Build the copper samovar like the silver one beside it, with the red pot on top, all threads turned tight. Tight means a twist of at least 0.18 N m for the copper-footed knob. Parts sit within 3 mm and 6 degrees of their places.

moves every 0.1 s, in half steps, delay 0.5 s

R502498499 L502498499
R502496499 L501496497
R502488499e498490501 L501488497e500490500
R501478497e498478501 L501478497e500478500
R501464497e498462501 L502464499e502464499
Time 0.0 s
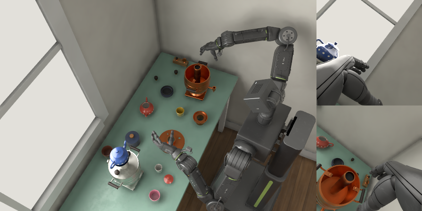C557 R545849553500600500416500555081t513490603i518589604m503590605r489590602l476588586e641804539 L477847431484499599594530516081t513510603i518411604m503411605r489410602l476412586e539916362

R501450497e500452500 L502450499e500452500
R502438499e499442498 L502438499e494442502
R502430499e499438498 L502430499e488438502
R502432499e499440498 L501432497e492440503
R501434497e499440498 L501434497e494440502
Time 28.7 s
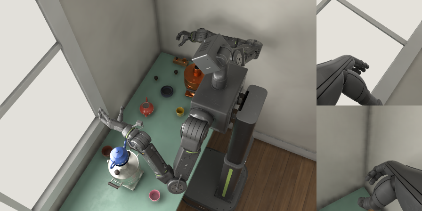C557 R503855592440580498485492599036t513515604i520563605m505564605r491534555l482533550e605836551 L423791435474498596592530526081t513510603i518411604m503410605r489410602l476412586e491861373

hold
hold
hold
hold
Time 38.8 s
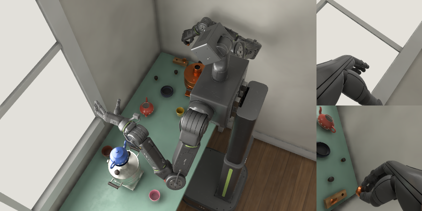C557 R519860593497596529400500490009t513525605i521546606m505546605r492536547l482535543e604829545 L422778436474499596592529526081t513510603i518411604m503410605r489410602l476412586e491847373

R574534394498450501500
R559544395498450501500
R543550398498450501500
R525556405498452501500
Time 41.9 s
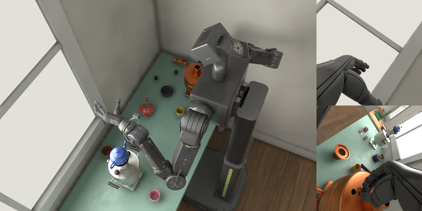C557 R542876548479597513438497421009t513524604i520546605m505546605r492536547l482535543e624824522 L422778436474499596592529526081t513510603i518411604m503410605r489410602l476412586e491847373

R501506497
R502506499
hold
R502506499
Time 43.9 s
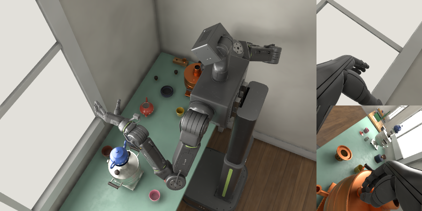C557 R542881548482598509438496422009t512524604i520546605m505546605r492536547l482535543e623822527 L422778436474499596592529526081t513510603i518411604m503410605r489410602l476412586e491847373

R504502499
R506504498
hold
R504504501
R505506502
R503506503
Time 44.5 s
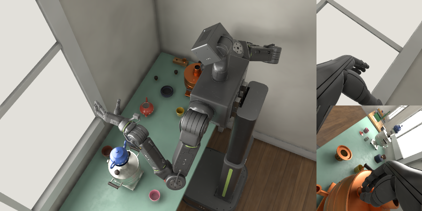C557 R542881548482598509438496422009t512524605i520546605m505546605r492536547l482535543e623822527 L422778436474499596592529526081t513510603i518411604m503410605r489410602l476412586e490847373

R501508502
hold
R502506499
hold
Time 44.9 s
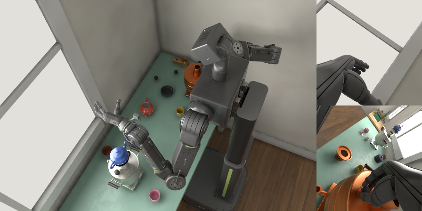C557 R542881548482598509438496422009t512524605i520546605m505546605r492536547l482535543e624822526 L422778435474499596592529526081t513510603i518411604m503410605r489410602l476412586e491847373

hold
R501500502
hold
hold
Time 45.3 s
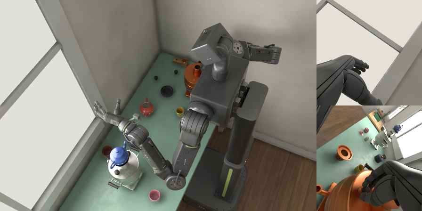C557 R542881548482598509438496422009t512524605i520546605m505546605r492536547l482535543e623822527 L422778435474499596592529526081t513510603i518411604m503410605r489410602l476412586e491847373

R500500500
hold
hold
hold
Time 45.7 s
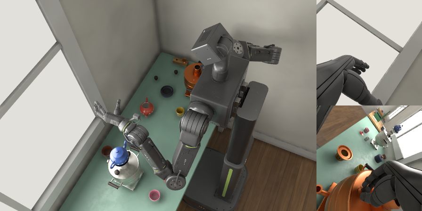C557 R542881548482598509438496422009t512524605i520546605m505546605r492536547l482535543e623822527 L422778435474499596592529526081t513510603i518411604m503410605r489410602l476412586e491847373

R502500499
Rt502511497i499493497m500497498
Rt501503499i500498499m500499499
Rt500499500i500501500m500501500
Rt500499500i499501500m500501500
Rt500498500i499502500m500502500
Rt500498500i499502500m500503500
Rt500494500i500509500m500509500r500500501l500500501
Rt500494500i500512500m500511500l500498502
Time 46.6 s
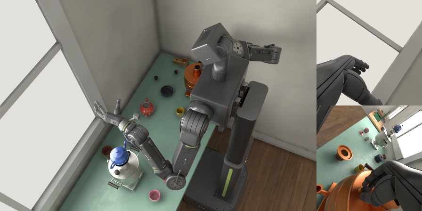C557 R542881548482598509438496422012t513523605i520547606m505547605r492536547l482535543e623822527 L422778436474499596592529526081t513510603i518411604m503410605r489410602l476412586e490847373

Rt500497500i500510500r500498505l501497503
Rt500501500i500505500r500499503l500499503
Rl500500502
Rr500500502l500500502
hold
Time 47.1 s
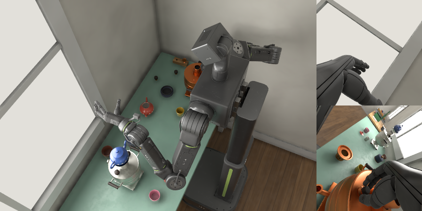C557 R542881548482598509438496422025t512518605i520555606m505555605r492536548l482535544e623822527 L422778436474499596592529526081t513510603i518411604m503410605r489410602l476412586e490847373

hold
R501496497r500500502l500500501
R503480497l500500501
R507464496l500500501
R509448497r500500502l500500501
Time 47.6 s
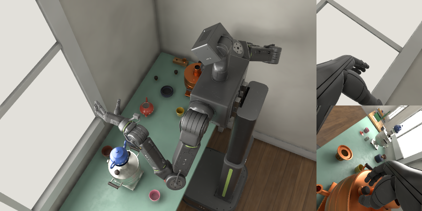C557 R542881548482598509438496422029t512519605i520560606m505560605r492534553l482533548e623822527 L422778436474499596592529526081t513510603i518411604m503410605r489410602l476412586e490847373

R509444495l501500501
R507458496
R503476497
hold
hold
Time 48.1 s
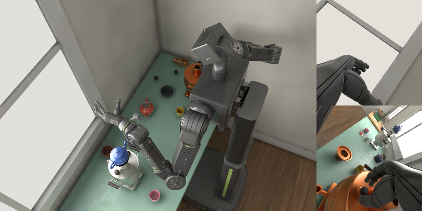C557 R543878548482598509438496422029t512519605i520560606m505560605r492534554l482533549e625820526 L422778436474499596592529526081t513510603i518411604m503410605r489410602l476412586e490847373

hold
hold
Rt500499500i500502500m500499500
Rt500492501i499510501m499491495
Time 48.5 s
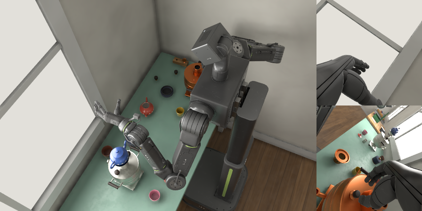C557 R544872547482598509438496422029t512519605i520560606m505560605r492534556l483533550e626819526 L422778436474499596592529526081t513510603i518411604m503410605r489410602l476412586e491847373

Rt500482501i496520501m499482481
Rt500475499i496525499m500479466
Rt500478498i495519497m500486465
Ri498510497m500495479
Ri497504498m501498492
Rm500500496
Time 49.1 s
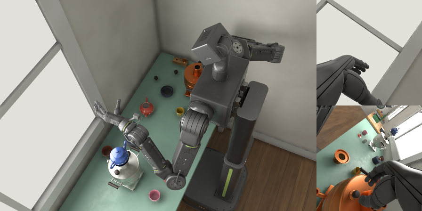C557 R544872547482598509438496422033t512515605i519566606m505555602r492534556l483533550e626819526 L422778436474499596592529526081t513510603i518411604m503410605r489410602l476412586e490847373

hold
R502488506500504500500t500509501i499489502
R504468518500508500500t500515501i500483502
R505444532497518499500t500515501i500483502
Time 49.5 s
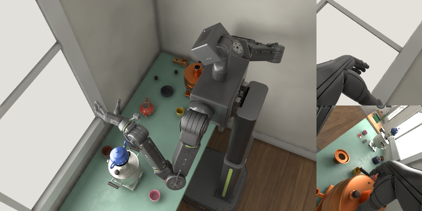C557 R544872547482598509438496422059t512491604i514588604m505537566r492534556l483533550e626819526 L422778436474499596592529526081t513510603i518411604m503410605r489410602l476412586e490847373

R502428548495530498500t500511500i500488500
R494424557492540494500t500512500i500489500
R487432560490546495500t500508500i500494500
R480444558489548493500t500506500i500497500m500500499r500500499
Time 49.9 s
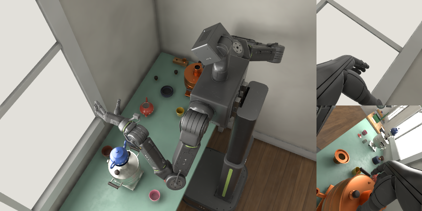C557 R544871548482598510437496422053t512494604i512583605m505537563r492534556l483533550e626818526 L422778436474499596592529526081t513510603i518411604m503410605r489410602l476412586e490847373

R475456555489550493500t500499500i500497500r500499500
R471468552488550496500t500503500
R468476549488550496500t500501500i500497500
R467482547489548498500t501509499i501492499m500500499r500500499
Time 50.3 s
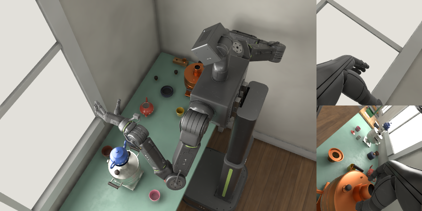C557 R544860555485598509426495433028t512510605i513566606m505537563r492534556l483533550e626817528 L422778436474499596592529526081t513510603i518411604m503410605r489410602l476412586e491847373

R467486547489550498500t500503500i500499500m500500501r500501500e484494533
R465492546489550499500
R464496544489550499500
R464500542489550499500
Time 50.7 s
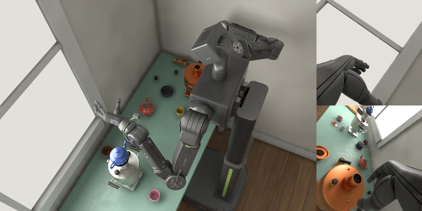C557 R540854564491599506411494456024t512514605i513563606m505537562r492533556l483533550e624816533 L422778436474499596592529526081t513510603i518411604m503410605r489410602l476412586e491847373

R464502542490550501500
R464506542490550501500
R462510543491550503500
R461512541491550503500
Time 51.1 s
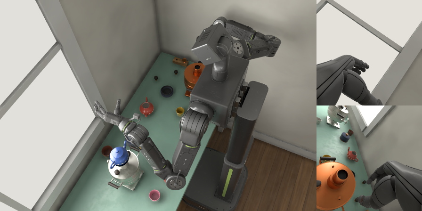C557 R534852571494600501402494482019t513518605i513561606m505536562r492534556l483533550e621816538 L422778436474499596592529526081t513510603i518411604m503410605r489410602l476412586e490847373

R461516541491550505500
R460518539493550504500
R462520538495550504500
R462524538495550504500
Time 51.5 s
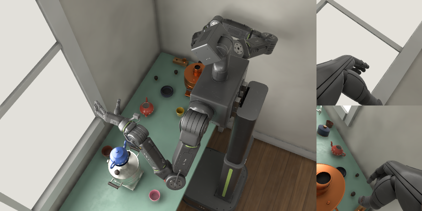C557 R528853578493600497401494509019t513517605i513562606m505536563r492534556l483533550e618816543 L422778436474499596592529526081t513510603i518411604m503410605r489410602l476412586e490847373

R462526538497550503500e466520518
R462530538498550505500e461526515
R462532538499552504500
R462534538499552504500
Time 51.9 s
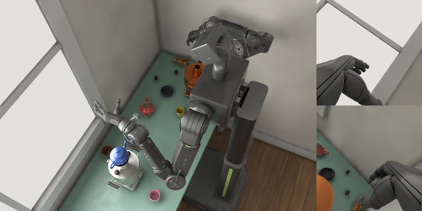C557 R522855584490599494407493536019t513517605i513562606m505536563r492534556l483533550e613818546 L422778436474499596592529526081t513510603i518411604m503410605r489410602l476412586e490847373

R462538536501552502500
R464540536501552502500
R464544536502552499500
R466548537502550499500
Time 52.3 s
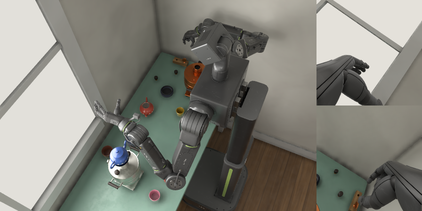C557 R516860591487599495420493560019t513517605i513562606m505536563r492534556l483533550e607822549 L422778436474499596592529526081t513510603i518411604m503410605r489410602l476412586e491847373

R468550536504550499500
R472554535503550497500
R474560534503552497500
R478564535502552495500
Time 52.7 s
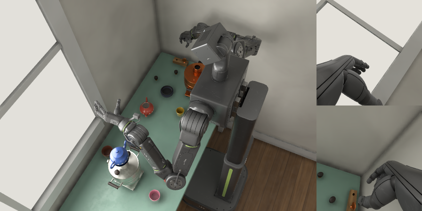C557 R510866597485599498440492580019t513517605i513562606m505536563r492534556l483533550e598831549 L422778436474499596592529526081t513510603i518411604m503410605r489410602l476412586e491847373

R484570533502550493500
R492578532502550493500
R504586530502550493500
R518594528502550493500e435522482
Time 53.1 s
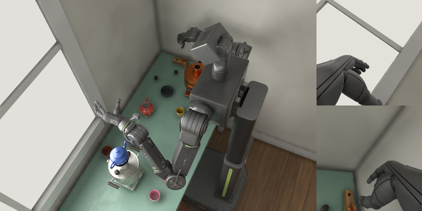C557 R505874604486599503464492593019t513517605i513562606m505536563r492534556l483533550e586839546 L422778436474499596592529526081t513510603i518411604m503410605r489410602l476412586e491847373

R538602525502548493500
R551596519501540496500
R555582513501530497500
R546558505499520498500
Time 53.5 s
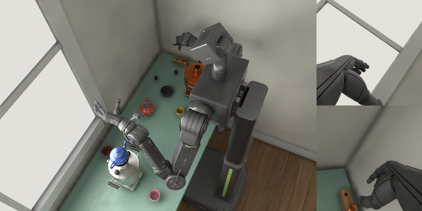C557 R502885610491599507490492599019t513517605i513562606m505536563r492534556l483533550e572845543 L422778436474499596592529526081t513510603i518411604m503410605r489410602l476412586e491847373

R530534502
R516514499
hold
hold
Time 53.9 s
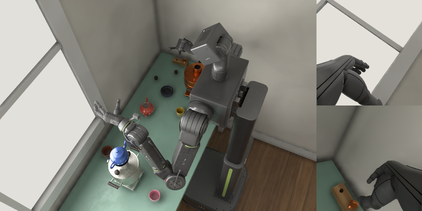C557 R507901614495599509515491599019t513517605i513562606m505536563r492534556l483533550e566848541 L422778436474499596592529526081t513510603i518411604m503410605r489410602l476412586e490847373

hold
hold
hold
hold
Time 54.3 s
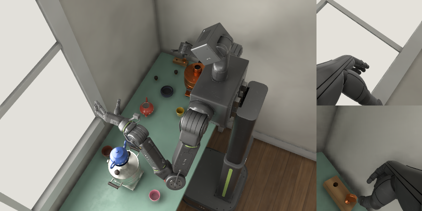C557 R512906615497600509521492597019t513517605i513562606m505536563r492534556l483533550e566848540 L422778436474499596592529526081t513510603i518411604m503410605r489410602l476412586e490847373

hold
R502498499
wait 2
Re508490512
Re518476534
Re527460554
R502498499e528450564
Re523442568
Re516440566
Re509438563
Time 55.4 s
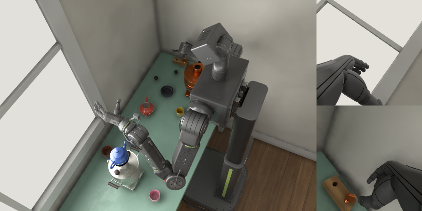C557 R512906615497600509521491597019t513517605i513562606m505536563r492534556l483533550e567847541 L422778436474499596592529526081t513510603i518411604m503410605r489410602l476412586e491847373

Re501438559
Re495440554
Re495452540
hold
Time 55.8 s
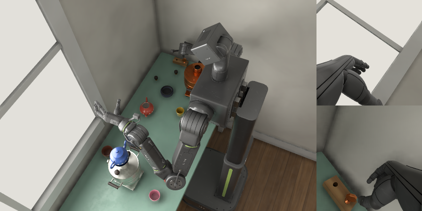C557 R511906615497599510521491597019t513517605i513562606m505536563r492534556l483533550e571839551 L422778436474499596592529526081t513510603i518411604m503410605r489410602l476412586e491847373

R504498499
hold
hold
hold
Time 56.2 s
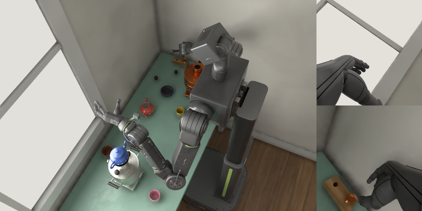C557 R511906614497599510521491597019t513517605i513562606m505536563r492534556l483533550e570830560 L422778436474499596592529526081t513510603i518411604m503410605r489410602l476412586e491847373

R500516500t500504500i500496500
R500532500t500505500i500494500
R501550502500502500500t500505500i500494500
R501556502t500505500i500493500
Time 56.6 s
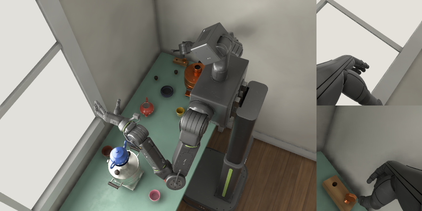C557 R512906615497600509521491597019t513517605i513562606m505536563r492534556l483533550e570828561 L422778436474499596592529526081t513510603i518411604m503410605r489410602l476412586e491847373

R501560502502504499500t500505500i500493500
R501558502t500505500i500493500
R501552502t500505500i501493500
R501544502t500505500i501493500
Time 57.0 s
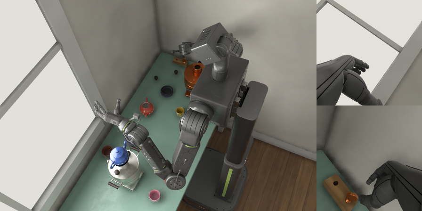C557 R512910615497600509521492597013t513521605i513557606m505536563r492534556l483533550e568831560 L422778436474499596592529526081t513510603i518411604m503410605r489410602l476412586e491847373

R500530500t500505500i501493499
Rt500505500
Rt500504498i500495498
R502502499t501509497i501491497m500500498r500500498l500500499
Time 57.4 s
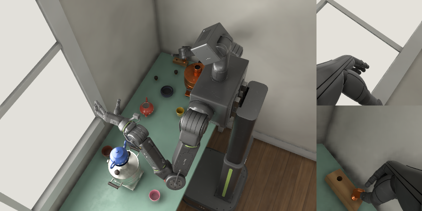C557 R512920616497599510523491597003t513527605i513549606m505537563r492534556l483533550e561835556 L422778436474499596592529526081t513510603i518411604m503410605r489410602l476412586e491847373

Rt501512495i502488495m500500497l500500498
Rr500500497
Rm500500497l501500498
Ri502489496r499500498l501500498
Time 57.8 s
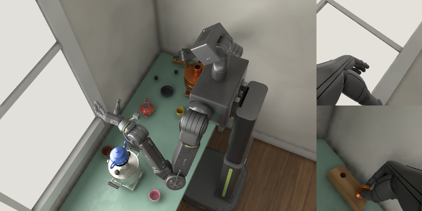C557 R511923616497599510523491597000t512529605i514545606m505537563r492534556l483533550e558837554 L422778436474499596592529526081t513510603i518411604m503410605r489410602l476412586e491847373

Rm500500497r499500498
hold
Rt502511497m501500497r500500498l500500498
hold
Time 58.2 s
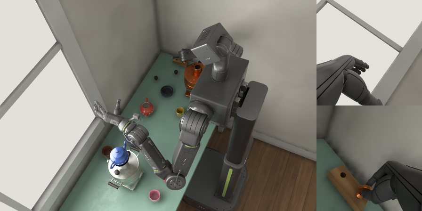C557 R511924616497599510523491597000t512530604i514544605m505537559r492534553l483533548e558837554 L422778436474499596592529526081t513510603i518411604m503410605r489410602l476412586e491847373

R502496499
R502480499m500500498r500501498l500501499
R501460497
R496438495501492502500
R487424487501482502500m500501499r500501498l500501499e557460536
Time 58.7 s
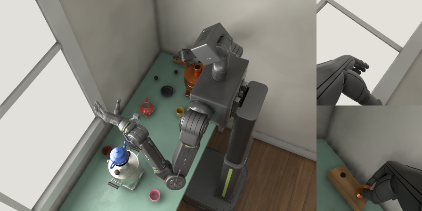C557 R511924616497599510523491597000t512530604i514544606m506537555r492534550l482533545e558837554 L422778436474499596592529526081t513510603i518411604m503410605r489410602l476412586e491847373

R475414477499470503500
R462408464498460501500
R452408453498454501500
R443410445500452500500
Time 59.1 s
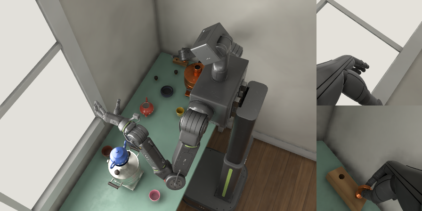C557 R511919616497599510522491597000t512530605i514545606m506537554r492535549l482534544e562835556 L422778436474499596592529526081t513510603i518411604m503410605r489410602l476412586e491847373

R439412439500450500500
R436414435500450500500
R435416433498450501500
R434418430498450501500
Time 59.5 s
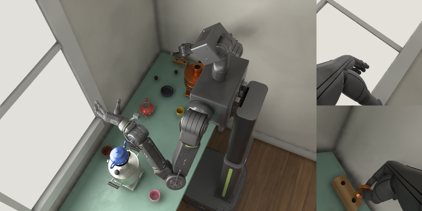C557 R506906612495599509504491600000t512530605i514545606m506538553r492535547l482535543e571828562 L422778436474499596592529526081t513510603i518411604m503410605r489410602l476412586e491847373

R434420425498450501500
R435422421500450500500e495470516
R435422416500450500500
R438422411498450501500
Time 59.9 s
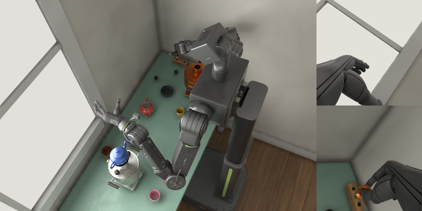C557 R496892602493599508478491597000t512530605i514545606m506538553r492535547l482535543e575822565 L422778436474499596592529526081t513510603i518411604m503410605r489410602l476412586e491847373

R440422404498450501500
R442422397498452501500
R449426393498456501500
R457432392498460501500
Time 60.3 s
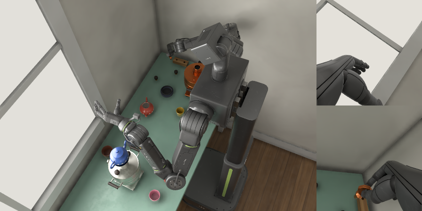C557 R486880590491599505453491588000t512530605i514545606m506538553r492535547l482535543e574817568 L422778436474499596592529526081t513510603i518411604m503410605r489410602l476412586e491847373

R471446404500470500500
R484460421501478502500t503512496r500501499
R493476449
hold
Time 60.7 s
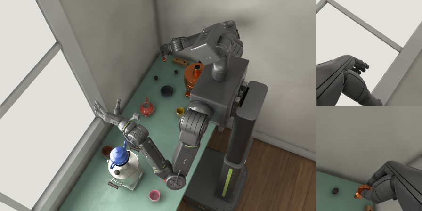C557 R476868575491600502432492573000t512530605i514545606m506538553r492535547l482535543e571816569 L422778436474499596592529526081t513510603i518411604m503410605r489410602l476412586e491847373

R501494489498498501500
hold
hold
hold
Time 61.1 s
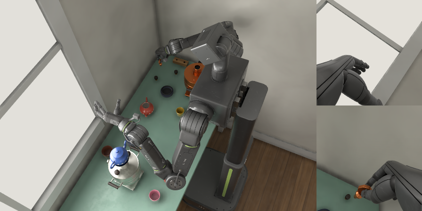C557 R473861561490599501422491563000t513530605i514545606m506538553r492536547l482535543e568816569 L422778436474499596592529526081t513510603i518411604m503410605r489410602l476412586e491847373

hold
B494500500
B483500500
R506498498 B471500500
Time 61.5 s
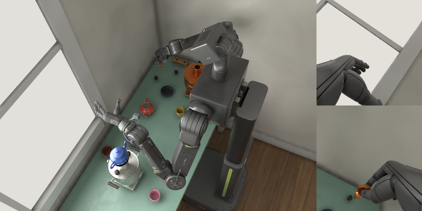C557 R472861560490599500422492562000t513530605i514545606m506538553r492536547l482535543e568816569 L422778436474499596592529526081t513510603i518411604m503410605r489410602l476412586e491847373

B460500500
B450500500
B442500500
B436500499
B433501499
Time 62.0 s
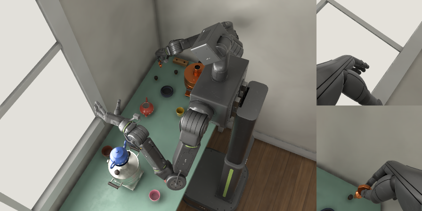C557 R475861559490600500422492562000t513530605i514545606m506538553r492536547l482535543e574816566 L424779435474499596592529526081t513510603i518411604m503410605r489410602l476412586e497847370

B432501500
B434500500
B438500500
B444500500
